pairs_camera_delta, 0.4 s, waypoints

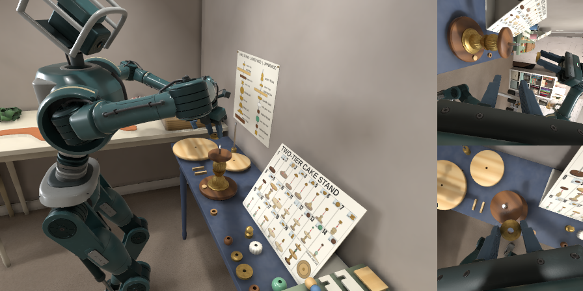R -13 -47 1061, 17 72 68, 79 31 -53, 37. L -107 -99 1233, 36 74 -57, 1 -61 -79, 34. Base. Camera 735, 4 -89 -45

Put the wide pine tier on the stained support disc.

R: position x=-6 y=-9 z=+5 rotation rx=+0.2 ry=-1.6 rz=-0.2 grip=-12 | L: position x=-69 y=+7 z=+87 rotation rx=-21.1 ry=-19.5 rz=-1.4 | base forward=+0 left=+0 turn_left=+0.0
